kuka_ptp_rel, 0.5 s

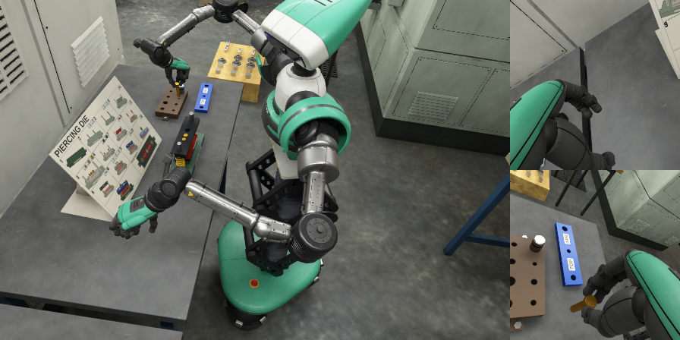R joints 123 49 -126 99 -75 115 -3, 403 -328 1051, -4 -4 -100, -72 -69 6, 10, tips 15 33 124, 24 57 126, 6 57 125, -10 41 57, -21 40 51. L joints 39 75 -27 111 64 -69 29, 503 356 1046, 0 -1 -100, -100 0 0, 54, tips 15 -12 124, 24 -81 126, 6 -82 126, -10 -40 66, -21 -39 59. Torso joints 311. Base. Camera 371 937 1849, -18 -69 -70, -98 15 11

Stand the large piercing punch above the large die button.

R: PTP_REL {A1 3.99, A2 -14.90, A3 2.27, A4 8.11, A5 7.18, A6 -4.79, A7 1.78}
R: GRIP(0.0)
R: SET_index({index_x -0.6, index_y -1.0, index_z 0.0})
R: SET_ring({ring_x 0.4, ring_y 1.7, ring_z -0.8})
R: SET_little({little_x -0.6, little_y 1.6, little_z -0.3})
L: PTP_REL {A1 0.06, A2 0.07, A3 0.08, A4 0.05, A5 0.10, A6 -0.07, A7 -0.01}
L: GRIP(54.4)
